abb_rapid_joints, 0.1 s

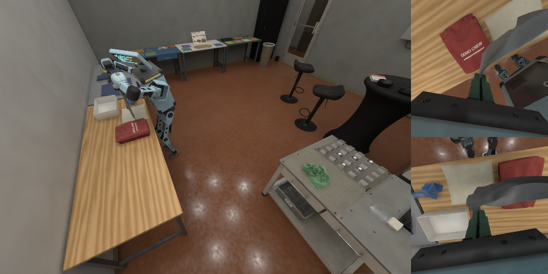R joints 129 35 -81 116 -58 101 92, 318 -122 446, 0 0 -100, 10 99 0, 3. L joints 128 35 -81 117 120 -101 32, 319 123 443, 1 0 -100, -82 -57 -1, 2. Torso joints 502. Base. Camera 451 1637 1187, -41 -56 -72, -80 60 0
T_ROB_R: MoveAbsJ [128.7,34.8,-81.3,116.2,-58.4,100.9,92.0], vmax, fine, tool0;
T_ROB_R: g_MoveTo 2.8;
T_ROB_L: MoveAbsJ [127.8,35.1,-80.6,117.0,120.5,-101.1,31.6], vmax, fine, tool0;
T_ROB_L: g_MoveTo 2.4;
Set_torso [501.8];
Set_base [0.0,0.0,0.0];

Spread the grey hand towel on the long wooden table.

T_ROB_R: MoveAbsJ [128.7,34.6,-81.3,116.1,-58.4,100.9,92.1], vmax, fine, tool0;
T_ROB_R: g_MoveTo 5.0;
T_ROB_L: MoveAbsJ [127.7,35.3,-80.5,117.1,120.5,-101.0,31.5], vmax, fine, tool0;
T_ROB_L: g_MoveTo 0.0;
Set_base [0.0,2.2,0.0];
